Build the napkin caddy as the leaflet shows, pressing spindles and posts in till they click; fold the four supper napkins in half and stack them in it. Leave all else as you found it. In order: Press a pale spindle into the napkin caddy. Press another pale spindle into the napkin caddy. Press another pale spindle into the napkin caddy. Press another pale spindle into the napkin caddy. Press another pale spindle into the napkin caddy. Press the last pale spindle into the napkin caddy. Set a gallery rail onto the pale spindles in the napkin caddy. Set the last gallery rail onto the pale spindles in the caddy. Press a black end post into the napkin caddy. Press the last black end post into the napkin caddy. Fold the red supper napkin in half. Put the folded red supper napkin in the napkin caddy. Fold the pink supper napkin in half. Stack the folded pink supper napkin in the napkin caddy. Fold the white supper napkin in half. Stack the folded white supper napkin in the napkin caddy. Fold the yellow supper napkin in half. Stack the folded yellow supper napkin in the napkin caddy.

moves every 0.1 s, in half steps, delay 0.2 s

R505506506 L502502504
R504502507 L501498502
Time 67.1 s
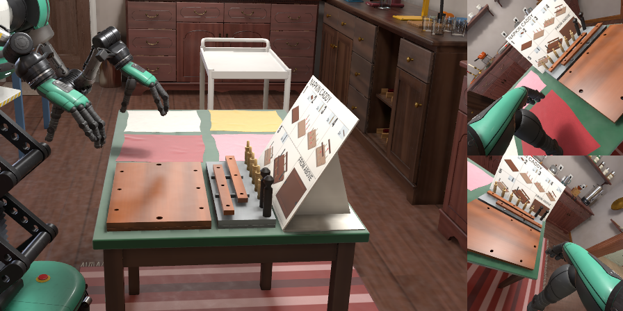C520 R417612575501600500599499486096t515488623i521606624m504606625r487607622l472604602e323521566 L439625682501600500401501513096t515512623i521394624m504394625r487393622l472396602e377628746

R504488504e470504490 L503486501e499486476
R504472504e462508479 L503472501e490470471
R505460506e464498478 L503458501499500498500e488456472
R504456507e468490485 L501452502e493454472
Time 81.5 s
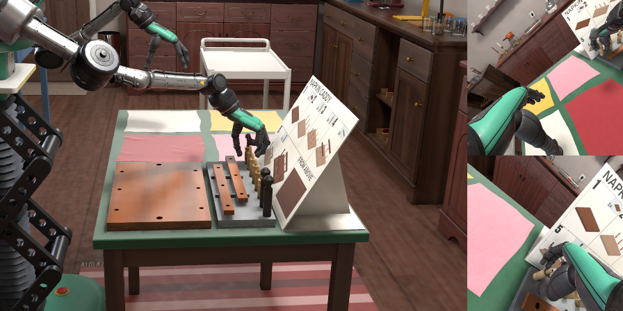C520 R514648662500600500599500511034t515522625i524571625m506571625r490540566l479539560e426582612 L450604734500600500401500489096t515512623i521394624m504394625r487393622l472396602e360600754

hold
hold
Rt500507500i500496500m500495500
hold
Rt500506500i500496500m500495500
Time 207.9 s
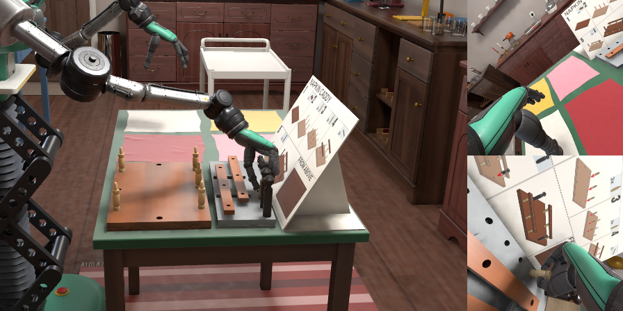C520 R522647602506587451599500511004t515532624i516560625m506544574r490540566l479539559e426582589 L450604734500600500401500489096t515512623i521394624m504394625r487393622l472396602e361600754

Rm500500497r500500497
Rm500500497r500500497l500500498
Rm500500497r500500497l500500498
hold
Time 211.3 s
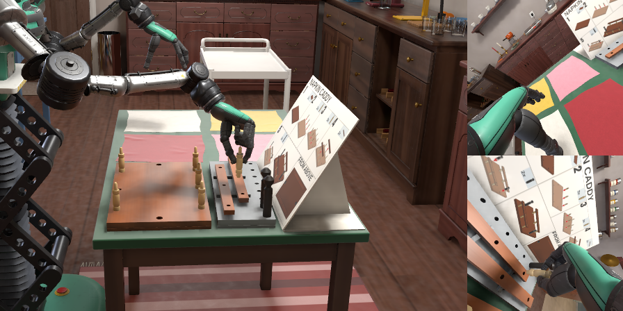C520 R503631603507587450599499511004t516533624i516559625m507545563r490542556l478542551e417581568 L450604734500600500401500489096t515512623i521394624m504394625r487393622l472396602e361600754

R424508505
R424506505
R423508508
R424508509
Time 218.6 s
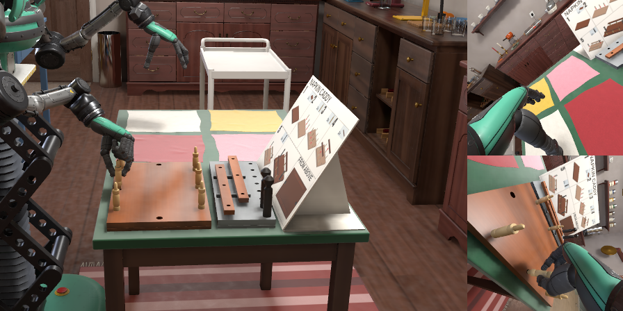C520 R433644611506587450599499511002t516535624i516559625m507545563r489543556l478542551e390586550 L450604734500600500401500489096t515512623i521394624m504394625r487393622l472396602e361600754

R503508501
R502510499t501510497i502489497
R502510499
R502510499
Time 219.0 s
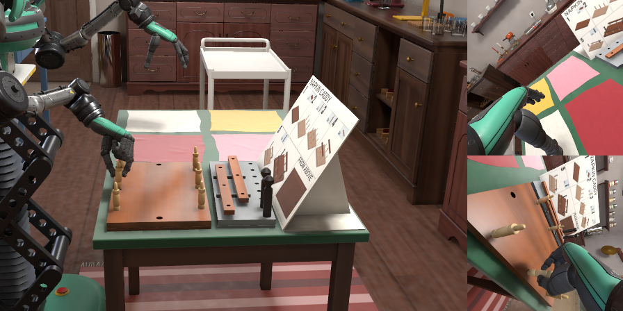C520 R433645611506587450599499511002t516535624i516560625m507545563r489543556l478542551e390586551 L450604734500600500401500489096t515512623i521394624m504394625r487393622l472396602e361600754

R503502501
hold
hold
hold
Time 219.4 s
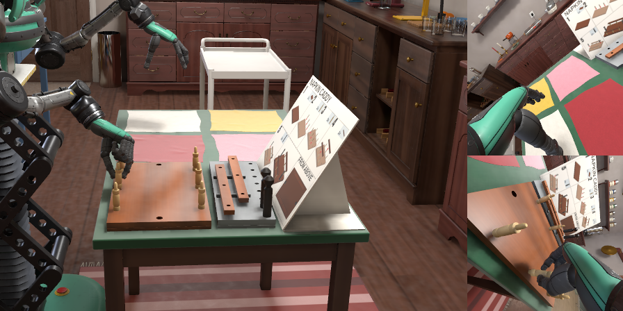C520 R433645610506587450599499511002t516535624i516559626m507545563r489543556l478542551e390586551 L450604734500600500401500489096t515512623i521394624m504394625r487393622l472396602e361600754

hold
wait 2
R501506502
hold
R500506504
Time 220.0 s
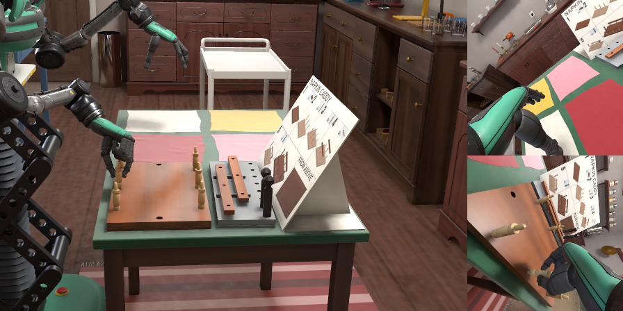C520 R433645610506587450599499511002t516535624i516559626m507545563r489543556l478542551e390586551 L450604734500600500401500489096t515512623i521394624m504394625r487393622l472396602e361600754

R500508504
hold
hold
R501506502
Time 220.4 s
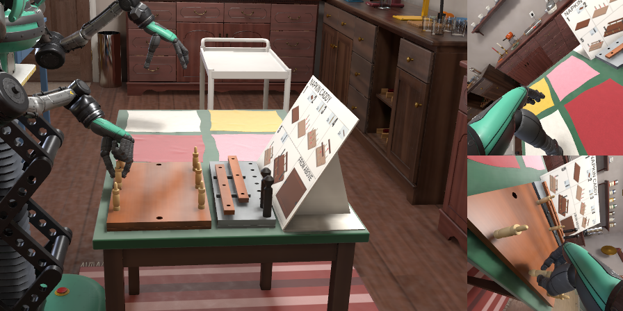C520 R433646611506587450599499511002t516535624i516559626m507545563r489543556l478542551e390587551 L450604734500600500401500489096t515512623i521394624m504394625r487393622l472396602e361600754

hold
R502506499
R502506499
hold
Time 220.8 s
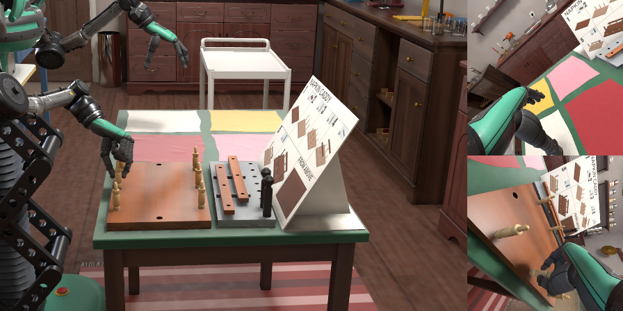C520 R433646611506587450599499511002t516535624i516559626m507545563r489543556l478542551e390587551 L450604734500600500401500489096t515512623i521394624m504394625r487393622l472396602e361600754

hold
R503506501
hold
hold
Ri501489496
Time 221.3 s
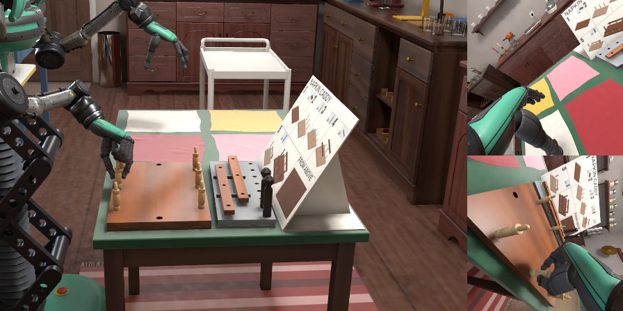C520 R433646611506587450599499511002t516535624i516559626m507545563r489543556l478542551e390587551 L450604734500600500401500489096t515512623i521394624m504394625r487393622l472396602e361600754

R503506501t501514495i502486494
R503508501i502485495
R503508501t501515495
R503508501
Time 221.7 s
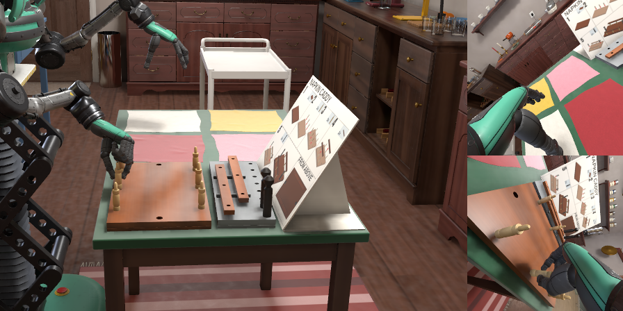C520 R433647611506587450599499511002t516535624i516559625m507545563r489543556l478542551e390587551 L450604734500600500401500489096t515512623i521394624m504394625r487393622l472396602e361600754

R503508501
R503510501
hold
R503508501
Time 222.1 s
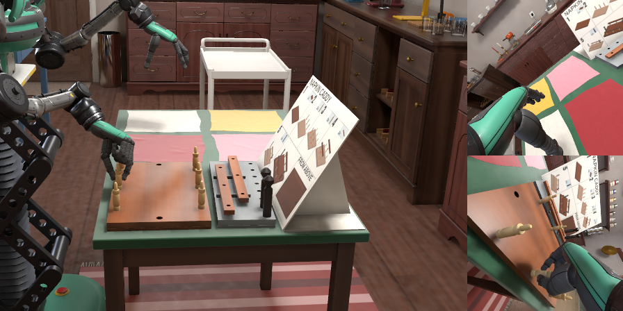C520 R433647611506587450599499511001t516536624i516559626m507545563r489543556l478542551e390587552 L450604734500600500401500489096t515512623i521394624m504394625r487393622l472396602e361600754

R502510499
hold
R502508499
hold
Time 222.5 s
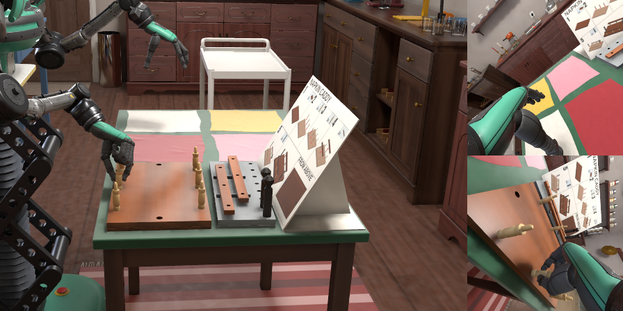C520 R433648611506587450599499512001t516536624i516559626m507545563r489543556l478542551e390588552 L450604734500600500401500489096t515512623i521394624m504394625r487393622l472396602e361600754

hold
R501508497
R501510497
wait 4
R504502500
R502504499
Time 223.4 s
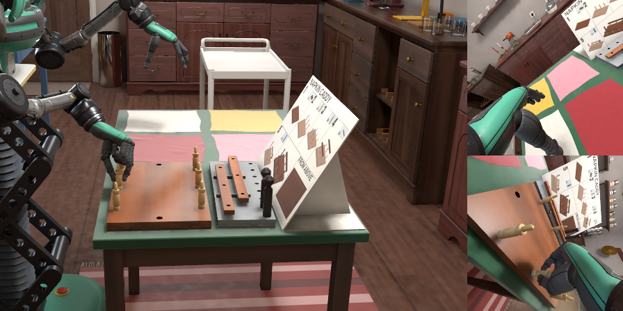C520 R433648612507587450599499512001t516536624i516559626m507545563r489543556l478542551e390588552 L450604734500600500401500489096t515512623i521394624m504394625r487393622l472396602e361600754

R501506497t501514495i503484494
R501504497
R502502499
hold
hold
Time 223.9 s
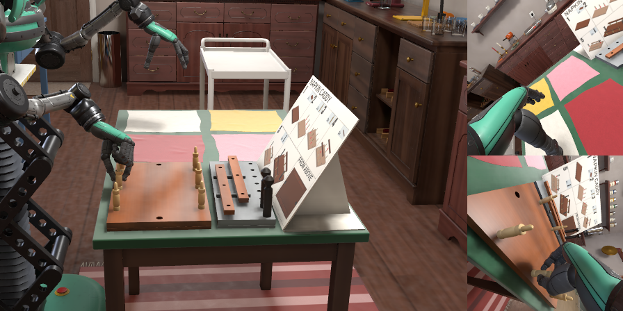C520 R433648611506587450599499512001t516536624i516559626m507545563r489543556l478542551e390588552 L450604734500600500401500489096t515512623i521394624m504394625r487393622l472396602e361600754

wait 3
R502504499t500508498i501491497
Rt500501500i500499500
Rt500499500i500501500
Rt500499500i500501500
Rt500498500i500501500
Rt500497500i500502500
Rt499492500i499508499m500500502r500499502l500499501
Rt499490500i499511499m500499506r500498506l501498505
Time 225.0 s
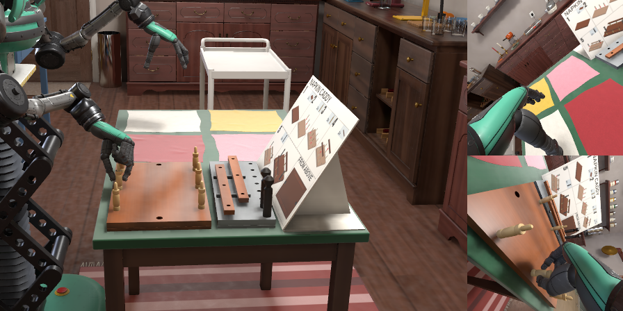C520 R433648611506587450599499511005t517533624i516562626m507545563r489543556l478542551e390588552 L450604734500600500401500489096t515512623i521394624m504394625r487393622l472396602e361600754

Rt499492500i499508499r500499504l500499503
Ri499503500m500500506r501497504l501498503
Rm499500505r501498504l501499504
Rm499499505
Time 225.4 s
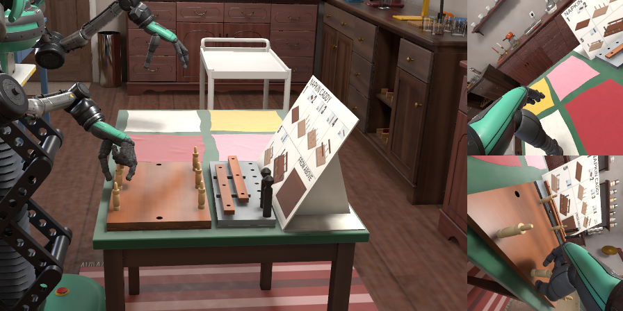C520 R433648611506587450599499511019t515524624i515572625m507544568r490541561l478540555e390588552 L450604734500600500401500489096t515512623i521394624m504394625r487393622l472396602e361600754

Rm500500502r500500502
Rm500500502r500501501l500500502
Rr500501501
hold
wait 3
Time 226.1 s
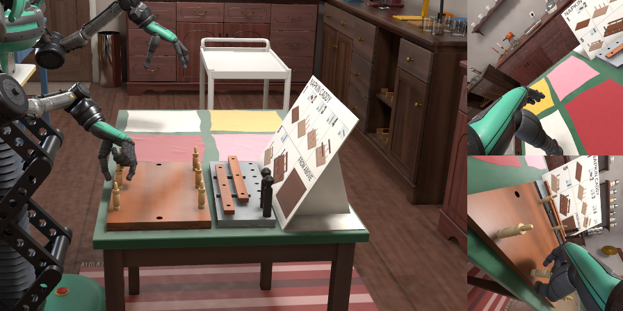C520 R433648611506587450599499511020t515523624i515572625m506544574r491540566l479539560e390588552 L450604734500600500401500489096t515512623i521394624m504394625r487393622l472396602e361600754

hold
R502506499
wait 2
R503492501
R503478501
R503460501
R504448500
R516442501499500503500
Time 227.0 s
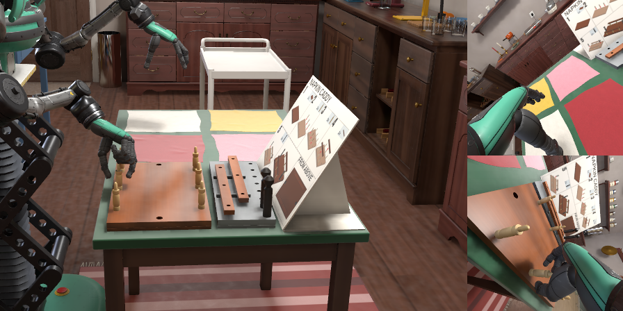C520 R433644611506587450599500511020t515523624i515572625m506544574r491540566l479539560e390587551 L450604734500600500401500489096t515512623i521394624m504394625r487393622l472396602e361600754

R530444501501502502500
R544464498508502503500
R558486495517500503500
R569496494521500503500
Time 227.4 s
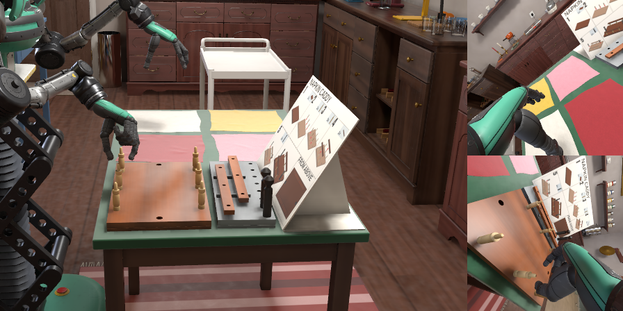C520 R436631611505587452599500511020t515523624i515572625m506544574r491540566l479539560e393584549 L450604734500600500401500489096t515512623i521394624m504394625r487393622l472396602e361600754

R575498493521500503500
R580498493521500503500e501462475
R582500494521500501500e502464477
R582500494521500501500
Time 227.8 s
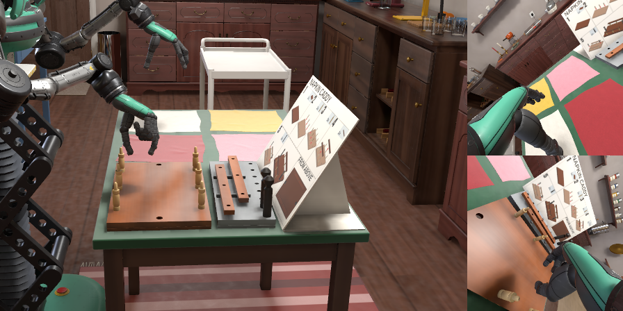C520 R449630611503593463599501511020t515523624i515572625m506544574r491540566l479539560e394580547 L450604734500600500401500489096t515512623i521394624m504394625r487393622l472396602e361600754

R582500494523500502500
R580500495523500502500
R580500493521500501500
R577502492521500501500
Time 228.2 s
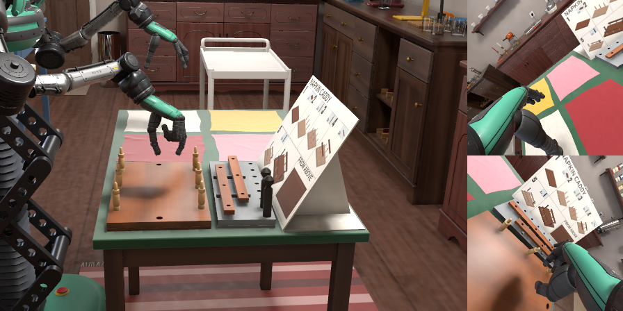C520 R466629610501598479599501511020t515523624i515572625m506544574r491540566l479539560e398577547 L450604734500600500401500489096t515512623i521394624m504394625r487393622l472396602e361600754

R575502493522500500500
R572504495518500500500
R571504493512500501500
R565508496
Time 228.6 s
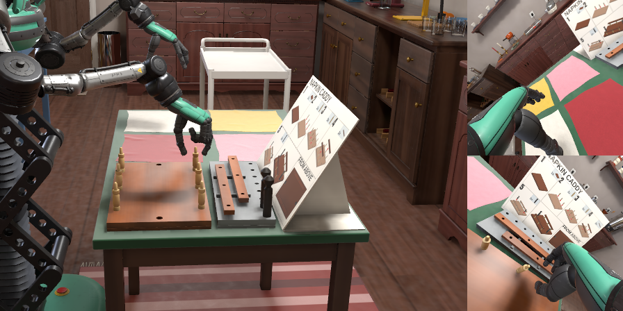C520 R483629610500600496599501511020t515523624i515572625m506544574r491540566l479539560e403578551 L450604734500600500401500489096t515512623i521394624m504394625r487393622l472396602e361600754

R560510499
R547508499
R532506497
R517506498
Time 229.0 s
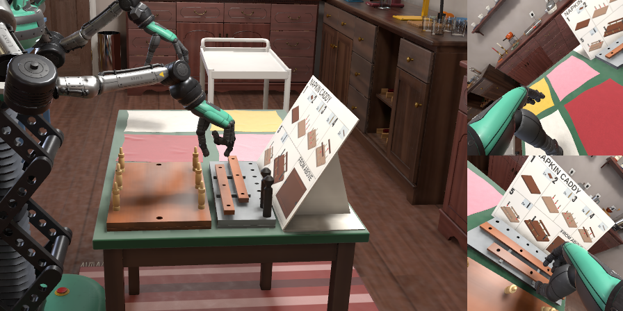C520 R494630609499600500599501512020t515523624i515572625m506544574r491540566l479539560e408579556 L450604734500600500401500489096t515512623i521394624m504394625r487393622l472396602e361600754

hold
R506504499
hold
hold
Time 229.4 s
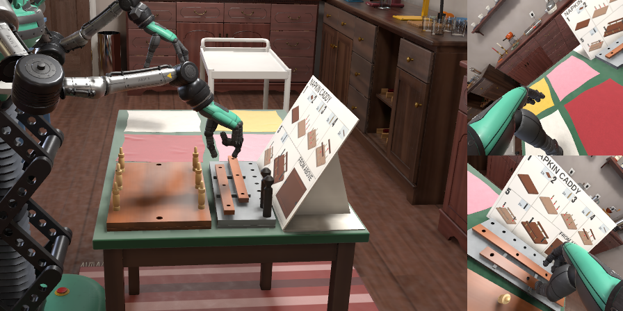C520 R498630609499600499599501512020t515523624i515572625m506544574r491540566l479539560e409580558 L450604734500600500401500489096t515512623i521394624m504394625r487393622l472396602e361600754

hold
hold
R508504498
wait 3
Rt500498501i500501501m500500501
Rt499491502i501510502m500501510
Rt499480501i503520501m499509531
Rt500472499i506526499m498537547
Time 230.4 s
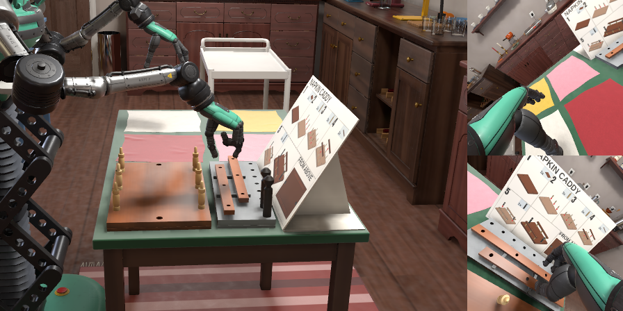C520 R498630609500600499599501511021t515522624i515573626m506544574r491540566l479539560e409580558 L450604734500600500401500489096t515512623i521394624m504394625r487393622l472396602e361600754

Rt501475497i504520498m499558538
Ri506513497m501551517
hold
Rm502510499
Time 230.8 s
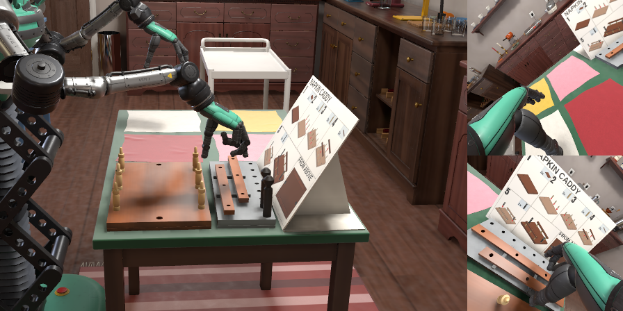C520 R498630609500600499599501512079t515494625i520600626m504578624r491540566l479539560e409580558 L450604734500600500401500489096t515512623i521394624m504394625r487393622l472396602e361600754

hold
hold
hold
hold
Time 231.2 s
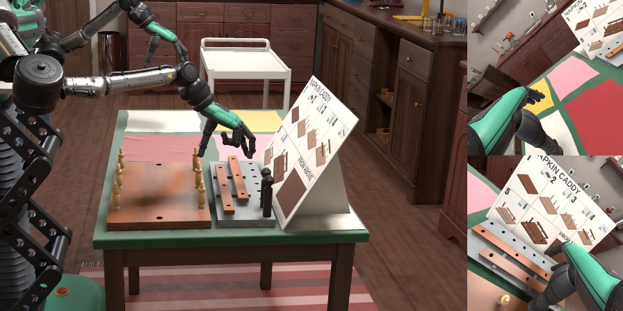C520 R498630609500600499599501511096t515488623i524602625m507606625r491540566l479539560e409580558 L450604734500600500401500489096t515512623i521394624m504394625r487393622l472396602e361600754

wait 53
R506506499t500509501i500498500m500496500
R506510499t500514501i500493500m500491500
R504514500t499515501i500491500m500488500
R504516500t499513500i500494499m500488500
R506518499502502499500t500513500i500492499m500488500
R505520497t500514500i500491499m500488500
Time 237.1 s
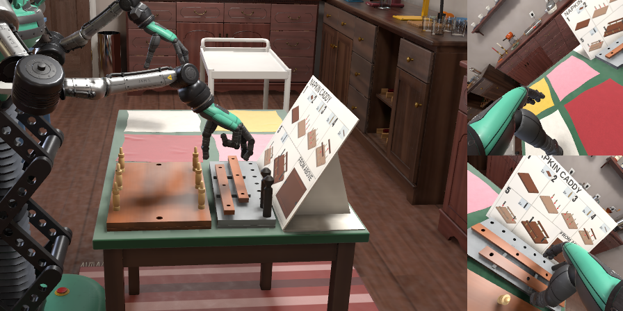C520 R498631609500600499599501512076t515503624i523593626m507596625r491540566l479539560e409580558 L450604734500600500401500489096t515512623i521394624m504394625r487393622l472396602e361600754

R505522497t500513500i500490500m500488500
R506522499t500510500i500488500m500488500
R506520499t500507500i500488500m500488500
R504520498t500501500i500489500m500495500
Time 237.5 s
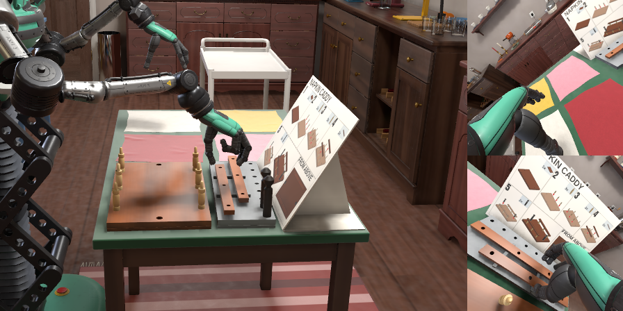C520 R498635609500600500599500511047t515519624i523582625m507580625r491540566l479539560e409581558 L450604734500600500401500489096t515512623i521394624m504394625r487393622l472396602e361600754

R504520498500502500500t500502500i500495500m500495500
R506520499i500499500m500498500e482490473
R506520499t501510498i500496499m500494499r499500499l500500498
R505520497t500502500i500498500m500499500r499500500l501500500
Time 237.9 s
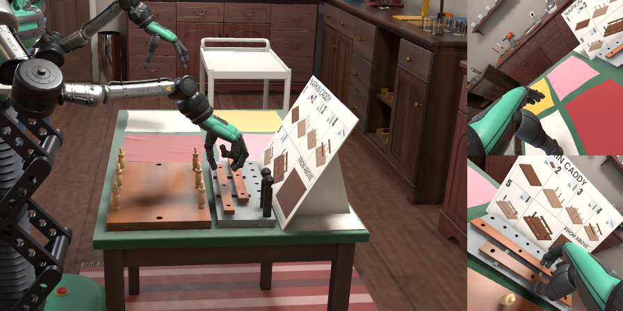C520 R498638609500600500599500510032t515523624i523570626m507571625r491540566l479539560e408582559 L450604734500600500401500489096t515512623i521394624m504394625r487393622l472396602e361600754

R505520497t501507498i500495499m500496499r500500499l500500499
R506520499t500496501i500501501m500501501r500500501l500500501
R504520500m500501500
R504522500500502500500i500502500
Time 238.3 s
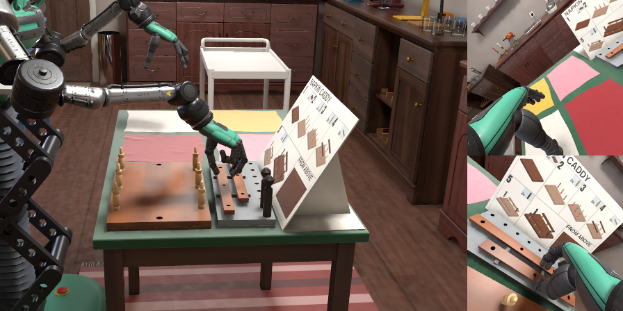C520 R498642609500600500599500510022t516530623i523567625m507567625r490540565l479539559e409583560 L450604734500600500401500489096t515512623i521394624m504394625r487393622l472396602e361600754

R504520500
R506518499
R505514497
hold
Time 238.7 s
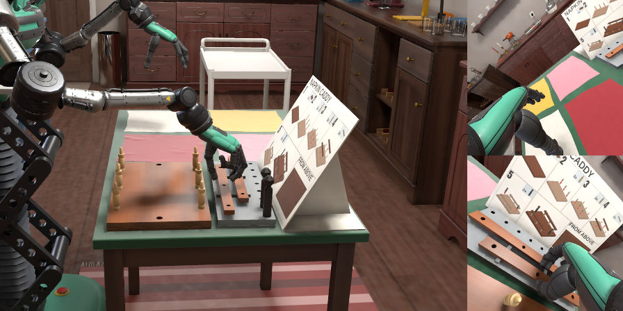C520 R498645609500600500600500509028t515525624i523568625m507569625r490540566l478539560e408584561 L450604734500600500401500489096t515512623i521394624m504394625r487393622l472396602e361600754

hold
R506506499
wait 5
R506506499
R506508499
R506510499
R506514499
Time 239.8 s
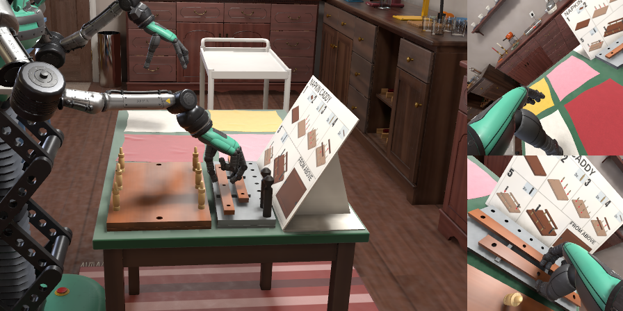C520 R498646609500600500600500509028t515525624i523569625m507569625r490540566l478539560e408584561 L450604734500600500401500489096t515512623i521394624m504394625r487393622l472396602e361600754

R506516499
R506516499
R507516501
R507516501
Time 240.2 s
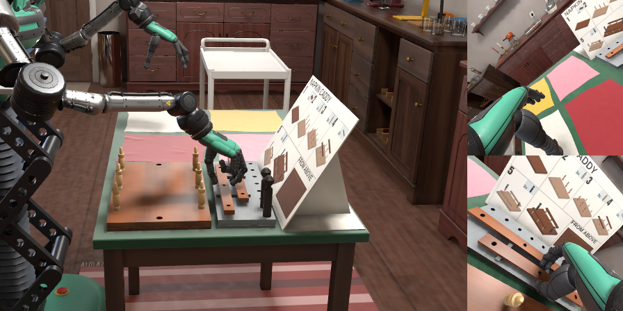C520 R498647609500600500600500509028t515525624i523569625m507569625r490540566l478539560e408585561 L450604734500600500401500489096t515512623i521394624m504394625r487393622l472396602e361600754

R504516500
R504518498
R505518497m500502501
R504504500
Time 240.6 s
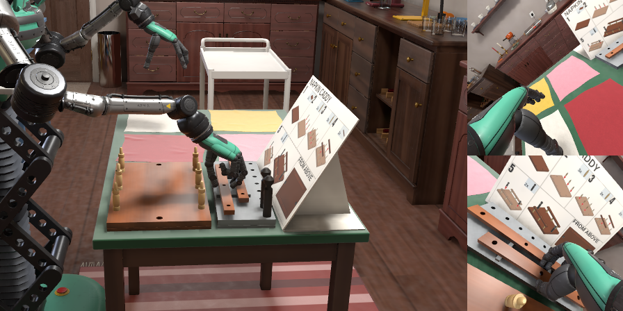C520 R498649609501600500600499509027t515525624i523568625m507567624r490540566l478539560e408586562 L450604734500600500401500489096t515512623i521394624m504394625r487393622l472396602e361600754

hold
Rm500502502
Rm500501501 L504502500
hold
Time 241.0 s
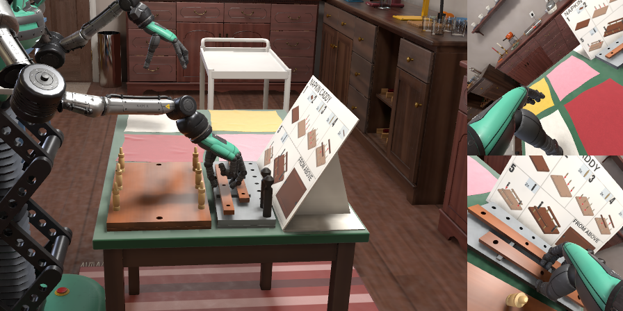C520 R498649609500600500600500509028t515525625i523568625m507568625r490540566l478539560e408585562 L450604734500600500401500489096t515512623i521394624m504394625r487393622l472396602e361600754

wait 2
R505508497
R503510496
R501512497m499502500
R501512497
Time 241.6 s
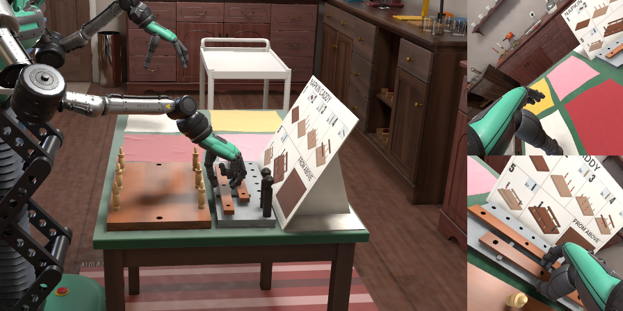C520 R498649609500600500600500509028t515525625i523568625m507568626r490540566l478539560e408585562 L450604734500600500401500489096t515512623i521394624m504394625r487393622l472396602e361600754

R501514497
R501514497
R502514499
R502514499
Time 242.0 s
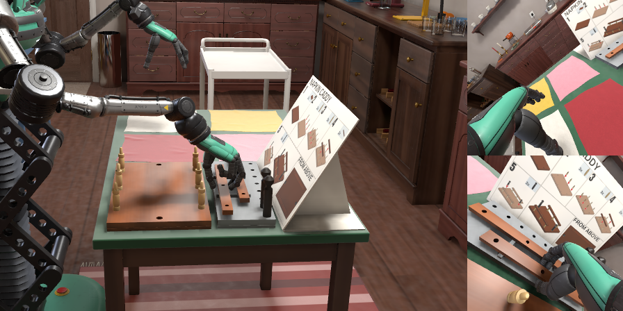C520 R497650609501600500600499509029t515525625i523569625m506569625r490540566l478539560e407586561 L450604734500600500401500489096t515512623i521394624m504394625r487393622l472396602e361600754

Rm501501501
R507504501500500500500
Rm501500500
R507506501
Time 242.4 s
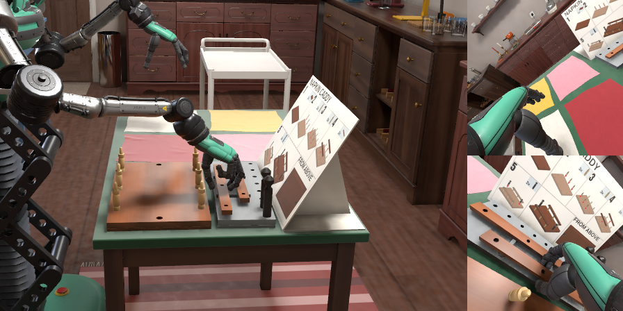C520 R496650608501600500600499509029t515525625i523569625m506570625r490540566l478539560e407586561 L449604734500600500401500489096t515512623i521394624m504394625r487393622l472396602e361600754

L504502500
hold
hold
R504506500
R502506499
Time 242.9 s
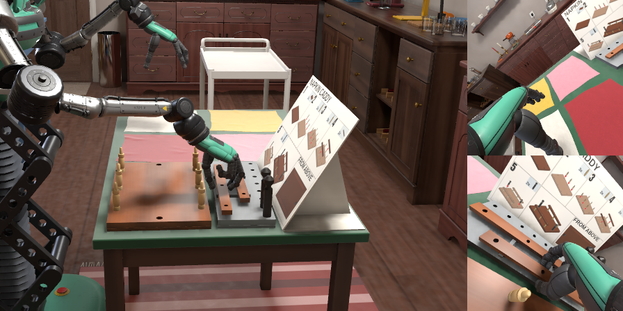C520 R496650609501600500600499509029t515525625i523569625m507570625r490540566l478539560e407586561 L450604734500600500401500489096t515512623i521394624m504394625r487393622l472396602e361600754

R499508498m500499500
R498510496
R498510496
R499510498
hold
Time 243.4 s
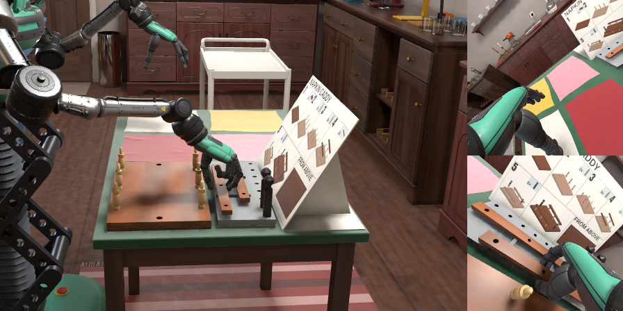C520 R495651608501600500600499509029t515525625i523569625m507569625r490540566l478539560e406586560 L450604734500600500401500489096t515512623i521394624m504394625r487393622l472396602e361600754

hold
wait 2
Rt500506500i500496500m500495500
hold
Ri500496500m500495500
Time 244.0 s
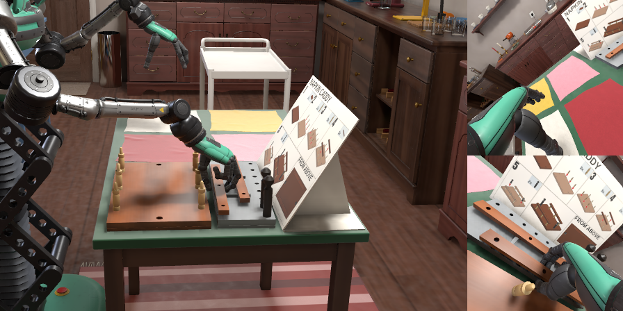C520 R495651608501600500600499509028t515525625i523569625m507569625r490540566l478539560e405586560 L450604734500600500401500489096t515512623i521394624m504394625r487393622l472396602e361600754

Rt499500500i500499500m500499500
Rt500510497i500496499m499495498r500500499l501500499
Rt502521493i499492498m499491496r500500497l501500497
Rt503529489i498488496m499487494
Rt503527489i498487496r500500497l501500497
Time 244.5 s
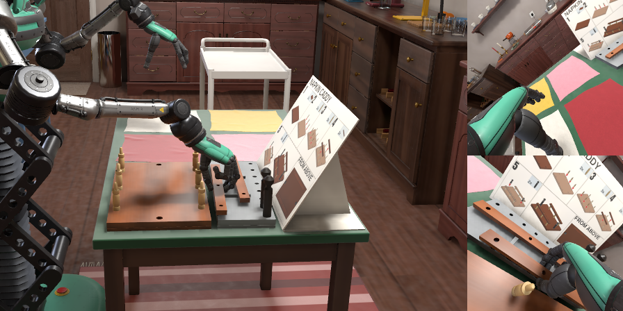C520 R495651608501600500600499509019t515530624i524565625m506565625r490540565l479539559e405586560 L450604734500600500401500489096t515512623i521394624m504394625r487393622l472396602e361600754

Ri498486496m500486494r500500497l501500497
hold
Rr500500497l500500498
Rt502526490l500500498
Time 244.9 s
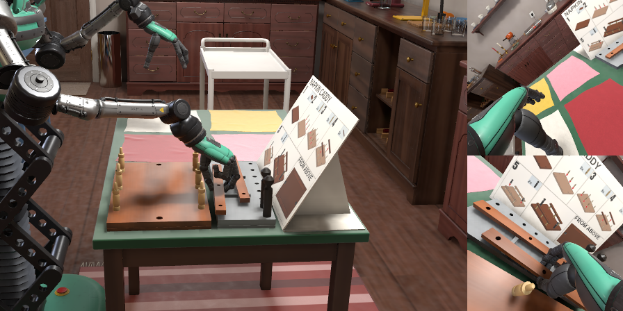C520 R495651608501600500600499509018t516532624i523565625m507564625r490540561l479539555e405586560 L450604734500600500401500489096t515512623i521394624m504394625r487393622l472396602e361600754

Rr500501497l500501498
hold
hold
Rr500501499l500501499
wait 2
R504502498r499501499l500501499
